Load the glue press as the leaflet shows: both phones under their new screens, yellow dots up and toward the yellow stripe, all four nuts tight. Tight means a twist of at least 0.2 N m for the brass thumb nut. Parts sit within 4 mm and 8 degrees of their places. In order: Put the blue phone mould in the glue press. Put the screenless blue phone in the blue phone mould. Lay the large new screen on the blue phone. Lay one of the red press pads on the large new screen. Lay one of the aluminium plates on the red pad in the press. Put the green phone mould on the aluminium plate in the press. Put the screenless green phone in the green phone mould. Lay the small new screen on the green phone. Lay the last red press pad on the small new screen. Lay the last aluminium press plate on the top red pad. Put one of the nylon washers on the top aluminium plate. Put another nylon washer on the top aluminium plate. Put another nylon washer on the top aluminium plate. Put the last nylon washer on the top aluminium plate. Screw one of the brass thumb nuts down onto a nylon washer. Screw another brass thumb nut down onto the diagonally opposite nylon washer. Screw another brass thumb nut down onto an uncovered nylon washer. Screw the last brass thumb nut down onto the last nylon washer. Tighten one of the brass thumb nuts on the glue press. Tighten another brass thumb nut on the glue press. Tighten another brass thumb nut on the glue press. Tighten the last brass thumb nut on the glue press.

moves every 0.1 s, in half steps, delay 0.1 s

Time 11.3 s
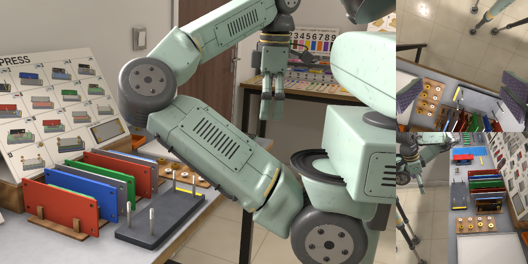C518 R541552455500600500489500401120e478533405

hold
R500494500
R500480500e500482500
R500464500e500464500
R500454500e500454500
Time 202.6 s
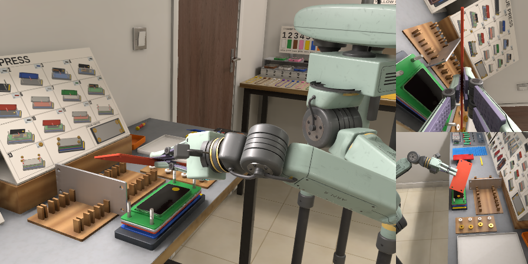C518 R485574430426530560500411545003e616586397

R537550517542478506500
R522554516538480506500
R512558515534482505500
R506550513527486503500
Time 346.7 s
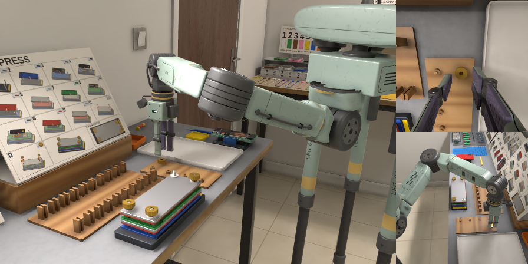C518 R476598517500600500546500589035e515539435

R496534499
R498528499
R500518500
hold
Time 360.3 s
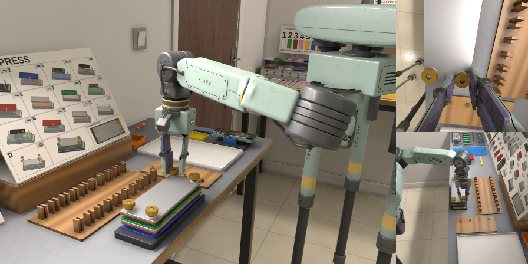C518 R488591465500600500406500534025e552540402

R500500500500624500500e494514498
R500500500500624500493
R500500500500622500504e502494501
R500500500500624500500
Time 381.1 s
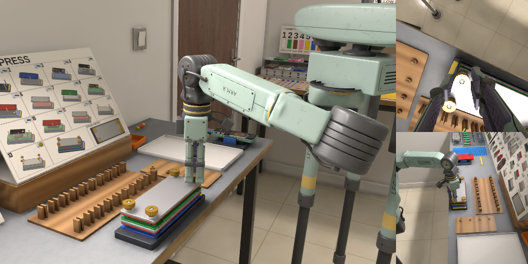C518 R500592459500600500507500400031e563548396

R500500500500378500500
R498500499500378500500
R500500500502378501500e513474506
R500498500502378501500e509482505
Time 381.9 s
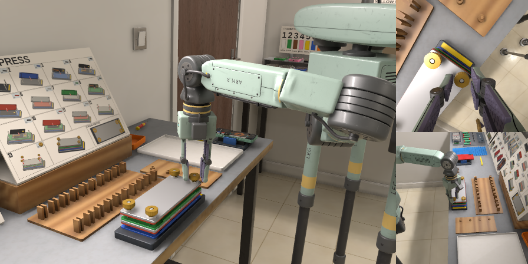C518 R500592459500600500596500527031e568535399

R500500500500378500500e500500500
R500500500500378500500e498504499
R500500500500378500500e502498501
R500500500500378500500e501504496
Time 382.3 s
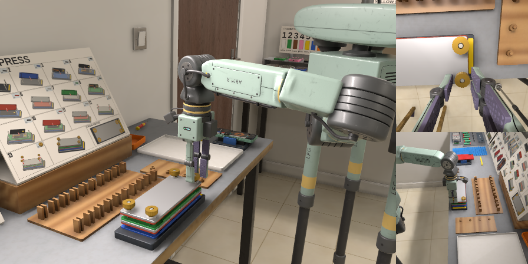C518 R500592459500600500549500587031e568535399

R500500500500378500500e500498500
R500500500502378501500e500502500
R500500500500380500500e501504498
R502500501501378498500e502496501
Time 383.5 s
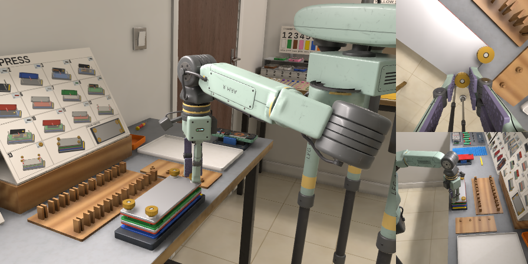C518 R500592459500600500488500599024e564545396

R500500500500614500500e501502498
R500500500500614500500e503498499
R500500500500614500500e501502498
R501500498500612500500e504496499
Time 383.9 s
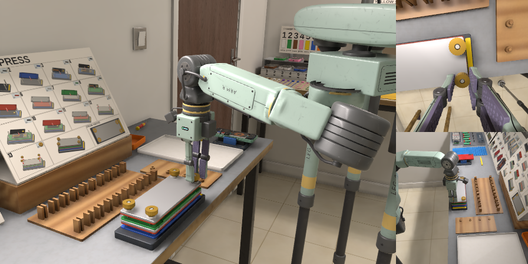C518 R500592459500600500564500577024e563546396

R501500498500616500500e503500499
R501500498500612500500e504494499
R501500498500612500500e503498499
R503500499500614500500e499510497
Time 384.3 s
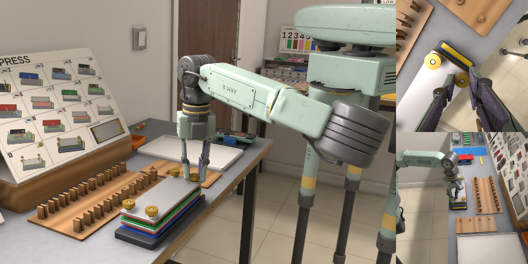C518 R500592459500600500600500505024e564545396

R501500498500614500500e501504498
R501500498500616500500e501504498
R501500498499608502500e506492500
R502500501500584500500
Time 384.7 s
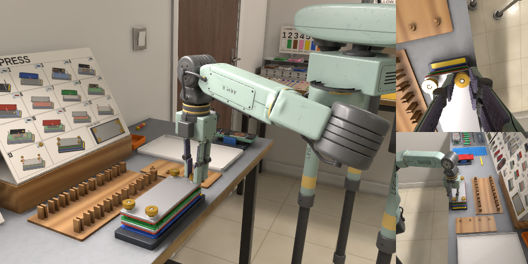C518 R500592459500600500572500430024e563546396

R501500498500560500500
R503500499500550500500
R503500499500544500500e502498501
R501500498498528499500
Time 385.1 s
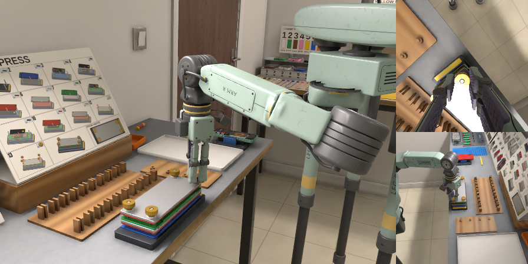C518 R500592459500600501536501407024e563548396

hold
hold
R501500498500516500500
R500500500500528500500
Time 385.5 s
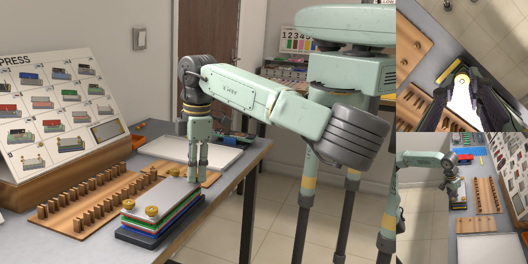C518 R500592459500600500527500404024e564546396

R501500498500534500500e498506499
R501500498500534500500e504490501
R499500497500532500500e509476503
R501500498498528499500
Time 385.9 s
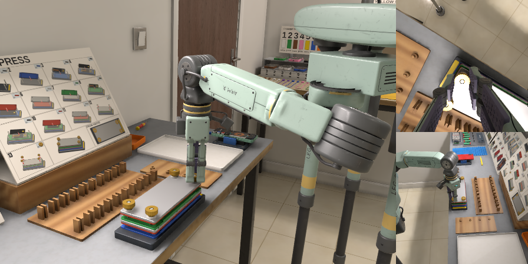C518 R500592459500600501507501400024e564547396

R501500498498522499500
R501500498500518500500
hold
hold
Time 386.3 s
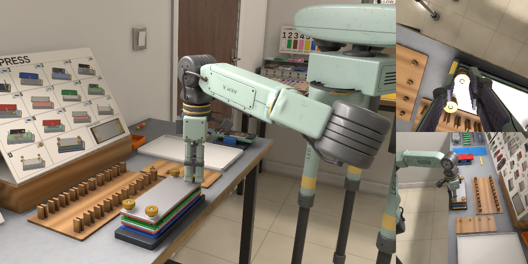C518 R500592459500600501490501401024e564545396

hold
R500500500500514500500
R500500500500524500500
R500500500500520500500
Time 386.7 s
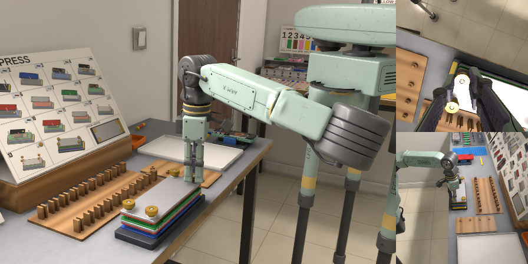C518 R500592459500600500487501401024e564546396

hold
hold
R501500498500512500500
R500500500500522500500
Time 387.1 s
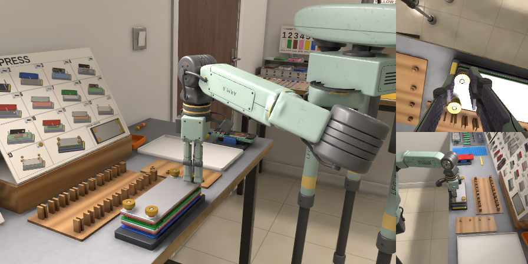C518 R500592459500600501478501402024e563547396

R500500500500520500500
hold
hold
R500500500500502500515
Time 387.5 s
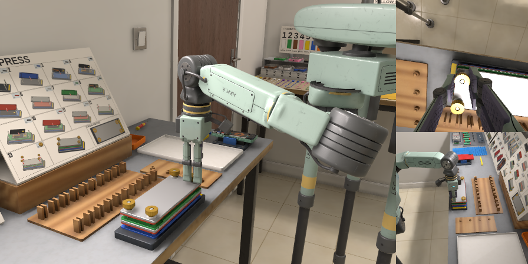C518 R500592459500600501469501405024e563548396

R500500500500502500511
hold
hold
R500498500500492500500
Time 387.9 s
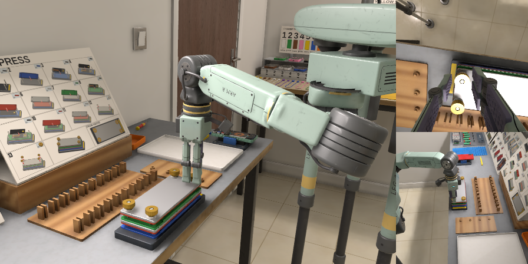C518 R500592459500600501468501405035e563548396

R500484500500452500500
R499472497500412500500e515444511
R496474494500410500500
R491486490500426500500
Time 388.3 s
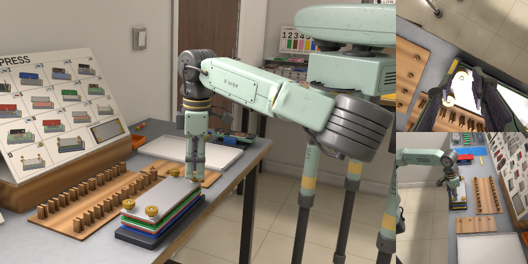C518 R500588459500600500509500400035e564543397

R481496481500418500500
R472498471500398500500
R467498466500388500500e503484505
R467500466500386500500e499490504
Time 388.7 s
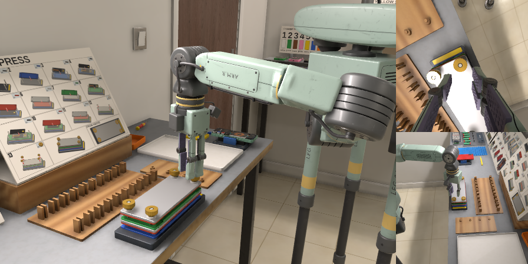C518 R496587454500600500568500427035e567534399

R467502466500384500500e494504500
R467500466500386500500e493500502
R467500466500384500500e491502501
R467500466498386499500e489500502
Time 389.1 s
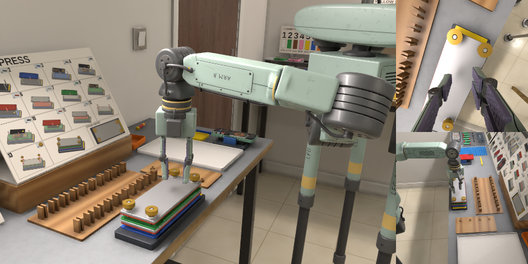C518 R489587447500600501600500502035e566534399

R467500466498384499500e492492506
R467500466499384502500e489502502
R467498466499384502500e489502502
R467500466500384500500e485498506
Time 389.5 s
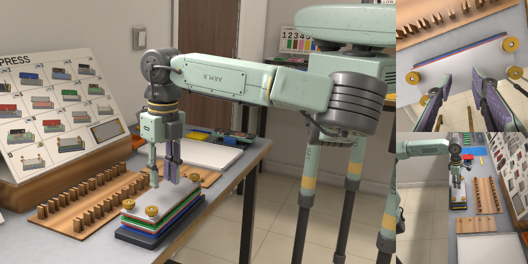C518 R482587440500600501565500576035e563534400

R467500466498386499500e484502505
R467500466498386499500e484500505
R467502466500386500500e487492508
R467500466499386502500e484504505
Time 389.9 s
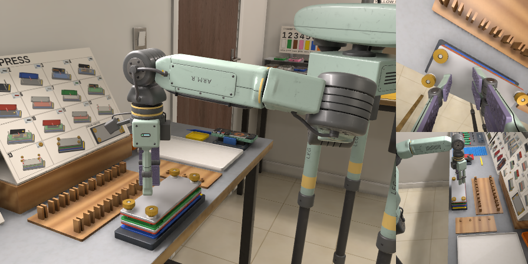C518 R475587432501600501487499599035e559534401

R467500466497384501500e481504506
R469502468498384499500e482492511
R475510475500384500500e484506503
R482518483499390502500e491516497
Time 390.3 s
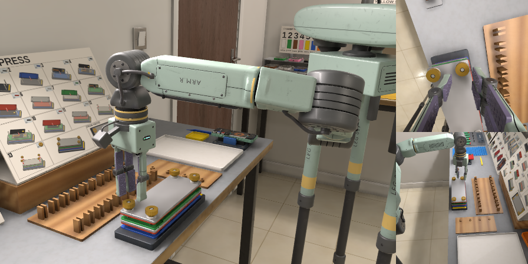C518 R468587425501600500417500556035e556533403

R491524489500410500500
R497520495500434500500
R500512500500464500500
hold
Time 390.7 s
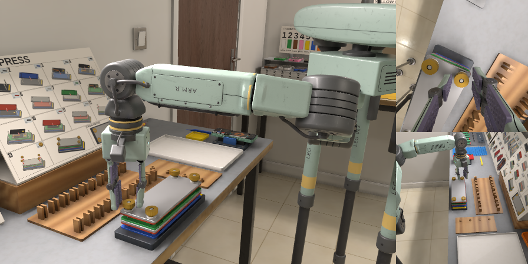C518 R466592424500600501400500500035e554535403

hold
hold
R500498500497546501477
R500498500497590501500
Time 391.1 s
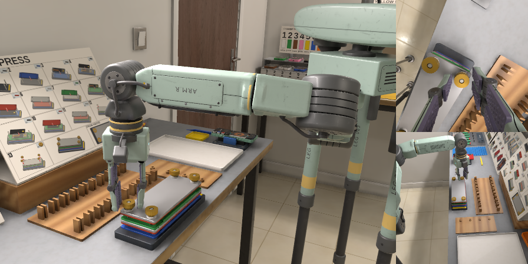C518 R466592424500600500400500501035e554535403

R500500500500612500500
R500500500500612500500
R498500499500614500500
R498500499500612500500
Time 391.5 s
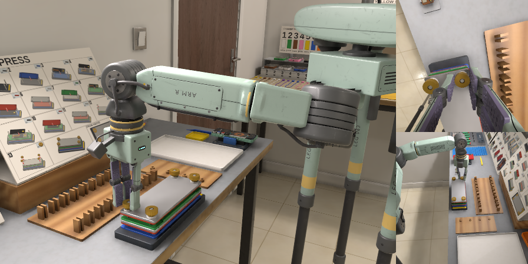C518 R467592424500600500430500571024e554539402

R498500499500614500500
R497500501500610500500
R497500501500612500500
R497500501500612500500
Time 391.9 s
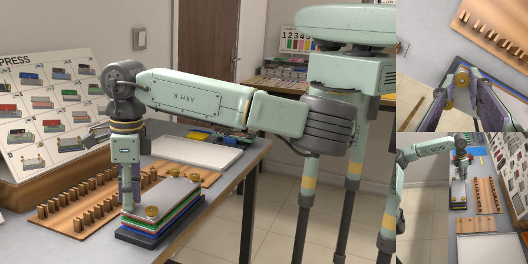C518 R467592424500600500503500600024e553543401

R497500501502614501500
R497500501502614501500
R497500501500612500500
R497500501500614500500e502496501
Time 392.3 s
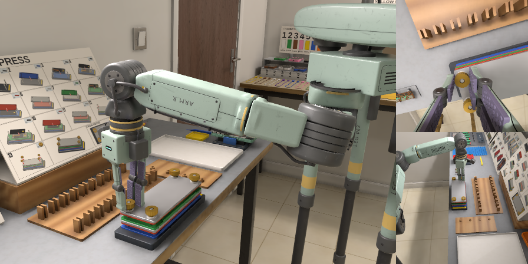C518 R467592424500600500568500573024e552547400

R497500501500614500500
R499500502500612500500
R499500502500614500500
R499500502500610500500e500500500
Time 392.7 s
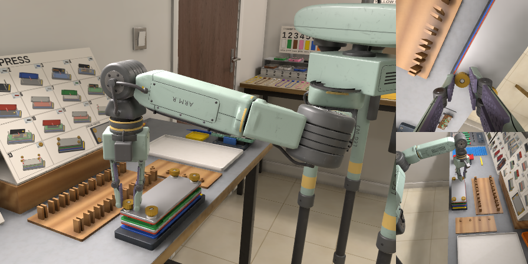C518 R466592424500600500600500492024e552547400

R499500502500586500500e506482502
R498500499500560500500
R498500499500550500500
R499500502500544500500
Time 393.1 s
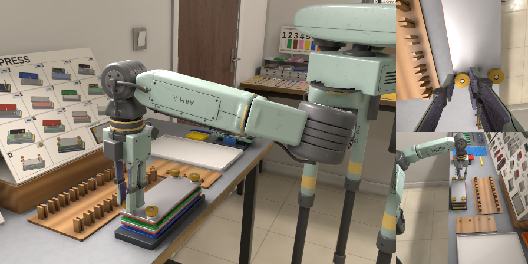C518 R466592424500600500582500443024e552546400

R499500502500528500500
hold
hold
R497500501502514501500
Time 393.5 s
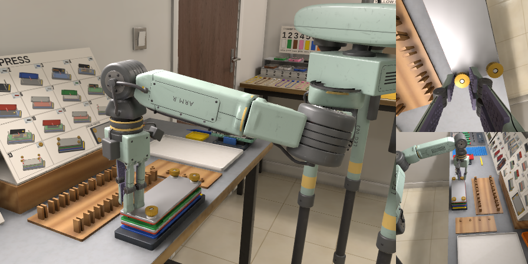C518 R467592424500600500569499427024e552547400

R497500501502526501500
R499500502500534500500
R497500501499536502500
R498500499499532502500
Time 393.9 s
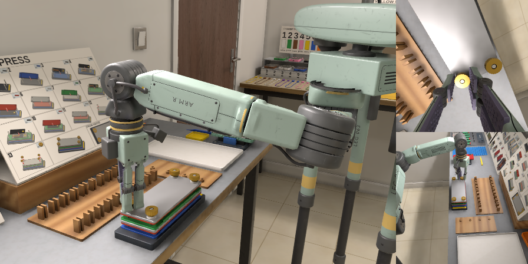C518 R467592424500600500555500417024e552548400

R498500499500528500500
R497500501500522500500
R497500501500518500500
R499500502500512500500
